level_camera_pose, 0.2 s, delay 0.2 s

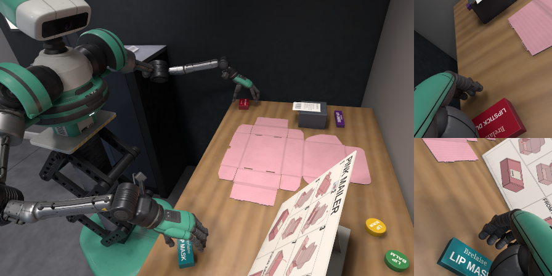R -116 606 408, 0 100 -1, 99 0 14, 57, tips 15 11 124, 21 83 126, 4 83 125, -12 83 122, -28 86 110. L 142 612 1209, 0 100 1, -98 -1 19, 96, tips 15 12 123, 21 -104 125, 4 -106 125, -13 -107 122, -28 -104 102. Base. Camera 649, -5 57 82, 100 9 0
R471651352500600499599500514057t500500500i500500500m500500500r500500500l500500500 L536653552500600501402499519096t500500500i500500500m500500500r500500500l500500500 B500500500

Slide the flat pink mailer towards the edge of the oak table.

R481642362507600496600493507058 L540642542507600500403507521096t501500500i500499499
